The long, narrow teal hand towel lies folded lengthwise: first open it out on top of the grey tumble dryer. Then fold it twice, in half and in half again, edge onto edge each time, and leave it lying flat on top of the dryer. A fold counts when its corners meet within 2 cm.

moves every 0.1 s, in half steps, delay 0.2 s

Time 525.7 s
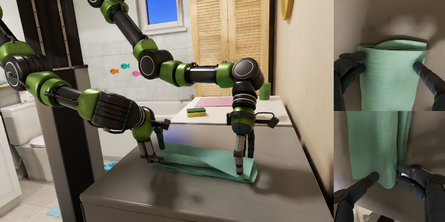C515 R488573413527590534468541415034t500473646i512524647m488524647e397506425 L546577398499600500454499411078t500548646i512453647m488453647e488511469

R496508496466500524500
R496508494468500524500
R496508496468500522500
R496506496472500522500
R496506498476500518500
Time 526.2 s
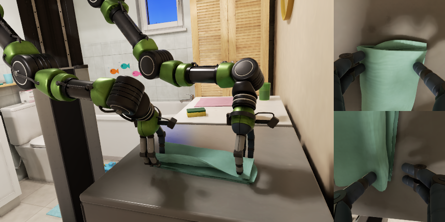C515 R487575411510599513463516408040t500471646i512528647m488528647e400506429 L546577398499600500454500411078t500548645i512453647m488453647e488511469

R494504496484500512500
R494502498 L498496502t500500501
R494486498 L498486502
R496470498 L496470500t500500501
R498448502 L496446498
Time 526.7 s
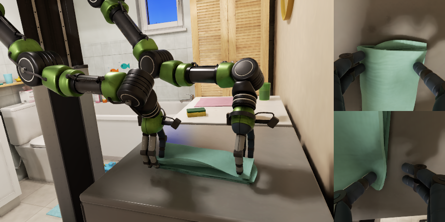C515 R486576410500600501463501407040t500471646i512528647m488528647e403504431 L546577398499600500454500411078t500548645i512453647m488453647e488511469

R500428508 L494424492
R506410520 L488406482
R510402530 L484398472
R514406536 L480402466
R514418538 L480414466
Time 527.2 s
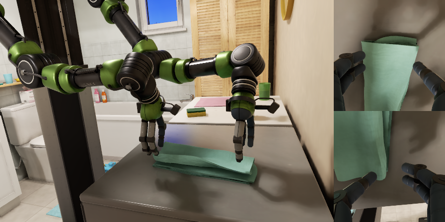C515 R487565411500600500462500407040t500471646i512528647m488528647e402506432 L545565396499600500454499411078t500548646i512453647m488453647e488511469

R510444528 L484440476
hold
hold
R498494504
L496496500
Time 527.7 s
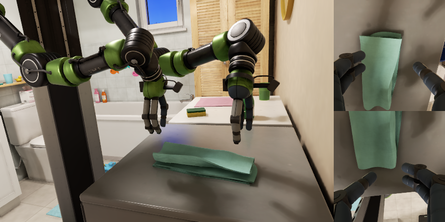C515 R490552416500600500462500407040t500471646i512528647m488528647e403505435 L543552391499600500454500411078t500548646i512453647m488453647e488509466

hold
hold
hold
hold
hold
